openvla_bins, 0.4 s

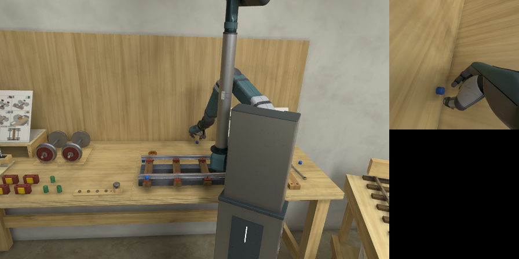R 16 55 1858, 21 58 79, -91 -19 38, 19, tips 15 24 124, 15 71 126, 7 44 74. Base. Camera 781, 4 -93 -37

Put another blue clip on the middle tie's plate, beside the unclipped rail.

128 144 134 128 128 128 51 128 128 128 128 128 128 128 128 128 128 128 128
